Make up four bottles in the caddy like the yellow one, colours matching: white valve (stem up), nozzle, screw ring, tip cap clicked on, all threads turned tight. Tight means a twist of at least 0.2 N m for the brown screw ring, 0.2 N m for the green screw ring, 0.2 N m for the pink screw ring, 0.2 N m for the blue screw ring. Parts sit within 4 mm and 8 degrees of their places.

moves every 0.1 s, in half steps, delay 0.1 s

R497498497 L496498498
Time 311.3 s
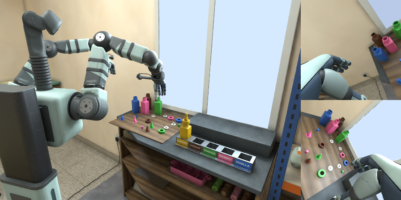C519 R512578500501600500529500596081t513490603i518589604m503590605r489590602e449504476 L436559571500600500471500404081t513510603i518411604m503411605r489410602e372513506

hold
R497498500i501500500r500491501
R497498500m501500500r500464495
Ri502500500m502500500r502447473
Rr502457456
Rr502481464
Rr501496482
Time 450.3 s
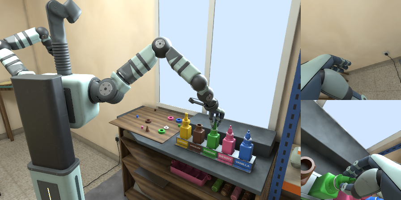C519 R579606467501600499584500554012t512525605i520549606m505551605r491536547e514512471 L351547587500600500490500400081t513510603i518411604m503411605r489410602e304511518

hold
hold
Rt501507498i499496498m500498499
R500502497500502500500t500502500i500499500m500499500
R499502499500504500500t500499500i500501500m500501500
R497502497
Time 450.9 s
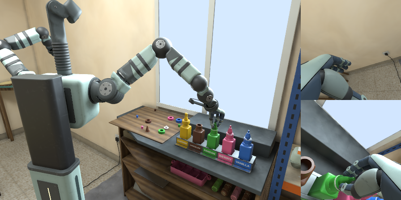C519 R579606467501600499585499553014t512524605i520550606m505551605r491536547e514512471 L351547587500600500490500400081t513510603i518411604m503411605r489410602e304511518

R499502496500504500500i500501500m500502500
R500500497t500499500i500501500
R497488500t500497500i500503500m500503500
R494478505t501493499i500509499m500507500r500499502
R483472529t501495499m500506500r500499504
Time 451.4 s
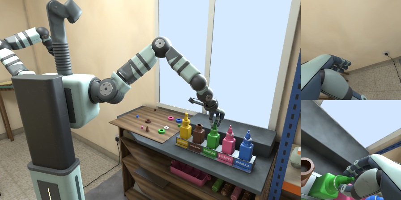C519 R579604468501600499586499551022t512521605i520554606m505555605r491536548e513511472 L351547587499600500490500400081t513510603i518411604m503411605r489410602e304511518

R472472556t501498500i500505500r500499504
R462480579t500501500r500499505
R457488589500498500500r500499504
R454496592t500501500r500499503
R453502590r500500502
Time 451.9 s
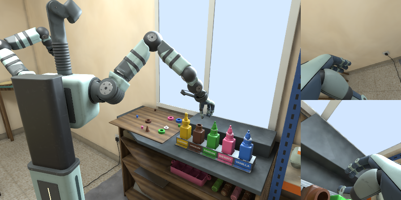C519 R571600486501600499585499552028t513519604i520559606m505559605r491534554e505506483 L351547587499600500490500400081t513510603i518411604m503411605r489410602e304511518

R450512587
R446520583
R443530580
R441538574
R438546566500498500500
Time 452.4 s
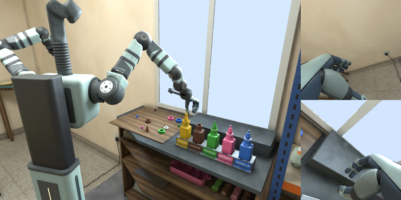C519 R556606509501600499585499552027t513519604i520559606m505559605r491534555e492505499 L351547587500600500490500400081t513510603i518411604m503411605r489410602e304511518

R437552558
R438558554
R439562551
R437564550
R439562549
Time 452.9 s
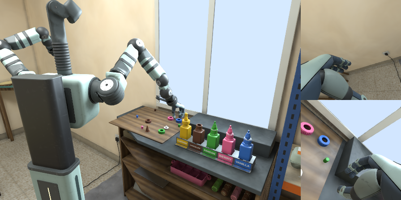C519 R539621525501600499584499553027t513519604i520559606m505559605r491534555e483513514 L351547587500600500490500400081t513510603i518411604m503411605r489410602e304511518

R445554543500498500500e453550549
R452546536
R462536530
R474526519
R487514509
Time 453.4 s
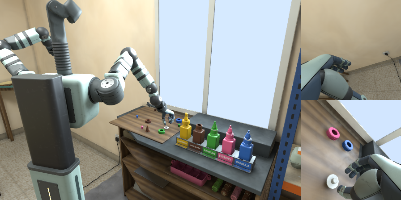C519 R526635536501600499584499555027t513519604i520559606m505559605r491534555e470526527 L351547587500600500490500400081t513510603i518411604m503411605r489410602e304511518

hold
hold
hold
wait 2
R504500499
hold
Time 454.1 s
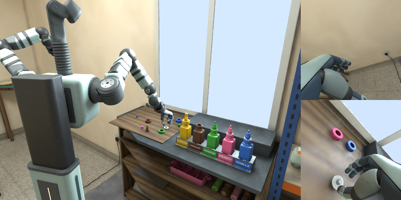C519 R525635537501600500584499555027t513519604i520559606m505559605r491534555e470527527 L351547587500600500490500400081t513510603i518411604m503411605r489410602e304511518

hold
hold
R500510497t500503500i500496500m500497500
R500520497t500505500i500494500m500496500
R500520497
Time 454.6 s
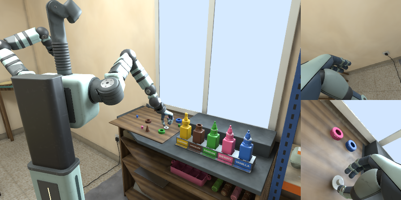C519 R526637536501600500584499555022t513522604i520556606m505557605r491534555e471529528 L351547587500600500490500400081t513510603i518411604m503411605r489410602e304511518

R500514497t500504500i500494499m500496500
Rt500503500i500494499m500496500
Rt500503500i500495500m500496500
Rt500504500i500496500m500496500
R501500499t500504500i500496500m500496500
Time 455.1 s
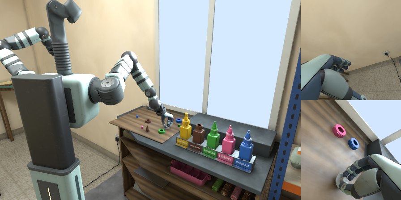C519 R525639536501600500584499555010t513527604i520548605m505551605r491534555e471530528 L351547587500600500490500400081t513510603i518411604m503411605r489410602e304511518

R501500499t500502500i500495500m500496500
Rt500499500i500501500m500496500
Ri500501500m500496501
Rm500496500
Rt500502500i500499500
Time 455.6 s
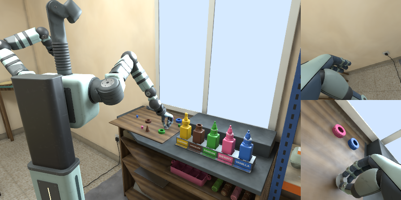C519 R526639536501600500584499555008t513526605i520548606m505545606r491534555e471530528 L351547587500600500490500400081t513510603i518411604m503411605r489410602e304511518

Rt500506499i499496499m500499499r500500499
R505492493r500500498
R513482488t501506499i499496499m500499499r500500497
R523464478t501505499m500498499
R535446467r500500498
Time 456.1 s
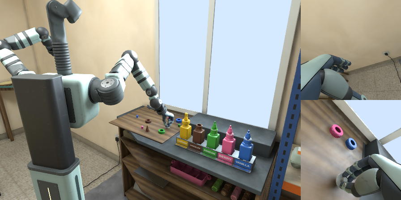C519 R528635534501600500584499555005t512528605i520547606m505545605r491534553e474527526 L351547587500600500490500400081t513510603i518411604m503411605r489410602e304511518

R545432461r500501498
R550426457
R550424454
R553422454e525448447
R551424452e522454447
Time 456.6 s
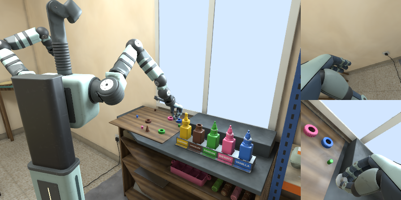C519 R542616523501600499584499554005t512528605i520547606m505544605r491535551e482511513 L351547587500600500490500400081t513510603i518411604m503411605r489410602e304511518

R552428447e522458444
R551436437e526464443
R548444428e529470443
R544456418e535478440
R542472410e539486439
